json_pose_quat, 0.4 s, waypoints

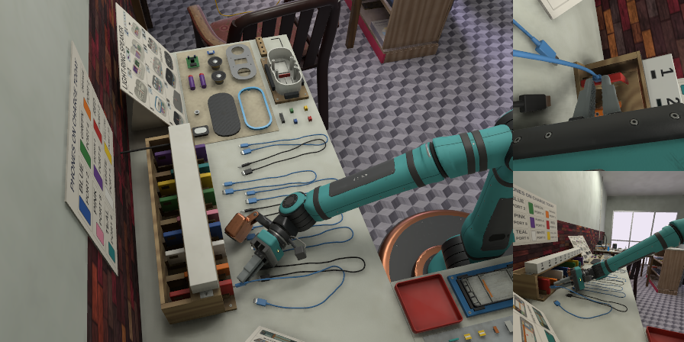R 767 -123 904, 88 42 -19, 22 0 98, 11. Camera 889 310 1964, -21 -55 -81, -92 39 -3
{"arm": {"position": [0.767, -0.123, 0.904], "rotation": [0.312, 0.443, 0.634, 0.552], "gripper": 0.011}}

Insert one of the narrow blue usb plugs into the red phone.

{"arm": {"position": [0.777, -0.125, 0.907], "rotation": [0.326, 0.432, 0.627, 0.560], "gripper": 0.000}}
